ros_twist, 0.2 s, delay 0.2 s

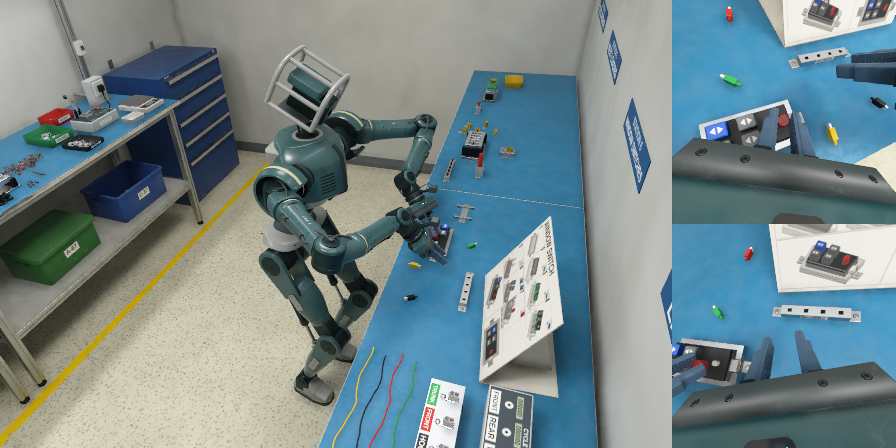R 521 -52 92, 62 29 -73, 42 -91 0, 31. L 458 76 82, 65 -29 -70, -39 -92 1, 17. Base. Camera 822 -1228 1101, -41 70 -59, 89 46 -6

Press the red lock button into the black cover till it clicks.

right_twist: {linear: {x: 0.000, y: 0.000, z: 0.000}, angular: {x: 0.00, y: 0.00, z: 0.00}}
right_gripper: {position: 0.031}
left_twist: {linear: {x: 0.002, y: 0.005, z: -0.039}, angular: {x: 0.00, y: 0.00, z: 0.00}}
left_gripper: {position: 0.000}
cmd_vel: {linear: {x: 0.000, y: 0.000}, angular: {z: 0.00}}
